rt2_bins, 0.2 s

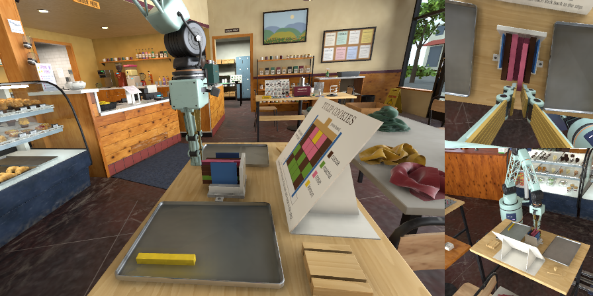R 676 269 111, 0 -1 -100, -55 -83 1, 12. Base. Camera 489 -356 367, 38 86 -33, 90 -42 -5

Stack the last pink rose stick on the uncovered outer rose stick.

0 127 127 123 128 128 128 240 128 128 128
